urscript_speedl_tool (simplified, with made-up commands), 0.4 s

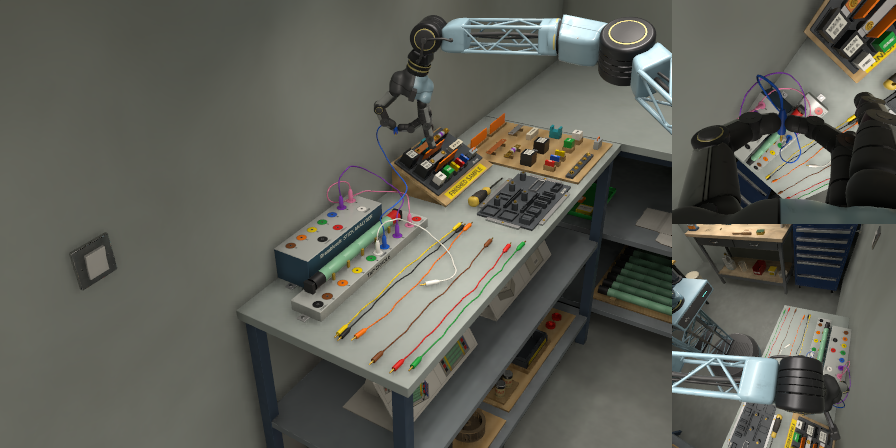R 109 823 1807, -31 94 11, 95 31 -2, 4, tips 0 -16 159, 30 99 175, 0 11 160, -30 102 174. Base. Camera 1099, -4 52 85, 100 7 0

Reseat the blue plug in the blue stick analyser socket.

speedl(in_tool([-0.082, -0.125, 0.113, 0.23, 0.60, -1.08]), a=5)
rq_move(255)
set_thumb([0.000, 0.000, 0.000])
set_index([0.000, 0.000, 0.000])
set_middle([0.000, 0.000, 0.000])
set_ring([0.000, 0.000, 0.000])
set_base([0.000, 0.000, 0.000])
